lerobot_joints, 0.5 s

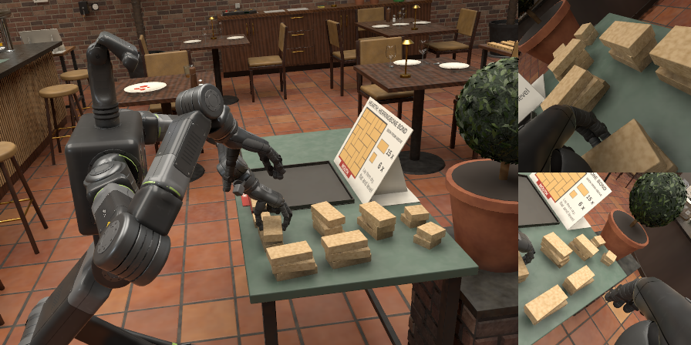R joints 108 81 -59 128 -78 91 -149, 332 -291 349, 0 1 -100, 94 35 0, 96, tips 15 -12 123, 21 106 124, 4 106 125, -13 107 122, -28 104 102. L joints 79 22 -94 116 37 -84 86, 427 -11 54, 0 0 -100, -98 19 0, 51, tips 15 -14 125, 24 -80 125, 7 -79 125, -10 -42 57, -22 -42 52. Torso joints 268. Base. Camera 198 -1231 783, 15 90 -41, 98 -19 -7
{"right_j1.pos": 108.1, "right_j2.pos": 80.8, "right_j3.pos": -59.1, "right_j4.pos": 128.3, "right_j5.pos": -77.8, "right_j6.pos": 91.2, "right_j7.pos": -148.6, "right_grip.pos": 100, "right_thumb_x.pos": 14.9, "right_thumb_y.pos": -12.0, "right_thumb_z.pos": 123.1, "right_index_x.pos": 21.1, "right_index_y.pos": 105.7, "right_index_z.pos": 124.2, "right_middle_x.pos": 3.9, "right_middle_y.pos": 106.3, "right_middle_z.pos": 125.3, "right_ring_x.pos": -12.5, "right_ring_y.pos": 106.7, "right_ring_z.pos": 121.6, "right_little_x.pos": -28.2, "right_little_y.pos": 104.4, "right_little_z.pos": 102.2, "left_j1.pos": 78.9, "left_j2.pos": 22.2, "left_j3.pos": -93.6, "left_j4.pos": 115.5, "left_j5.pos": 36.7, "left_j6.pos": -84.0, "left_j7.pos": 86.2, "left_grip.pos": 53, "left_thumb_x.pos": 15.0, "left_thumb_y.pos": -13.6, "left_thumb_z.pos": 124.6, "left_index_x.pos": 24.1, "left_index_y.pos": -79.5, "left_index_z.pos": 125.4, "left_middle_x.pos": 6.7, "left_middle_y.pos": -79.4, "left_middle_z.pos": 125.4, "left_ring_x.pos": -9.9, "left_ring_y.pos": -41.5, "left_ring_z.pos": 57.0, "left_little_x.pos": -21.6, "left_little_y.pos": -41.6, "left_little_z.pos": 51.6, "t1.pos": 267.9, "forward.pos": 0.0, "left.pos": 0.0, "turn_left.pos": 0.0}

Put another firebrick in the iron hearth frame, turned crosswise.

{"right_j1.pos": 107.9, "right_j2.pos": 81.1, "right_j3.pos": -59.2, "right_j4.pos": 128.3, "right_j5.pos": -77.8, "right_j6.pos": 90.9, "right_j7.pos": -148.8, "right_grip.pos": 100, "right_thumb_x.pos": 14.9, "right_thumb_y.pos": -12.0, "right_thumb_z.pos": 123.1, "right_index_x.pos": 21.1, "right_index_y.pos": 105.6, "right_index_z.pos": 124.3, "right_middle_x.pos": 3.9, "right_middle_y.pos": 106.3, "right_middle_z.pos": 125.3, "right_ring_x.pos": -12.6, "right_ring_y.pos": 106.7, "right_ring_z.pos": 121.6, "right_little_x.pos": -28.2, "right_little_y.pos": 104.3, "right_little_z.pos": 102.2, "left_j1.pos": 87.0, "left_j2.pos": 41.1, "left_j3.pos": -94.0, "left_j4.pos": 109.7, "left_j5.pos": 61.9, "left_j6.pos": -52.3, "left_j7.pos": 36.3, "left_grip.pos": 38, "left_thumb_x.pos": 16.9, "left_thumb_y.pos": -44.7, "left_thumb_z.pos": 117.4, "left_index_x.pos": 22.6, "left_index_y.pos": -65.4, "left_index_z.pos": 123.4, "left_middle_x.pos": 6.0, "left_middle_y.pos": -61.1, "left_middle_z.pos": 120.7, "left_ring_x.pos": -10.7, "left_ring_y.pos": -42.3, "left_ring_z.pos": 55.6, "left_little_x.pos": -21.3, "left_little_y.pos": -41.6, "left_little_z.pos": 51.7, "t1.pos": 268.7, "forward.pos": 0.0, "left.pos": -0.1, "turn_left.pos": 0.0}
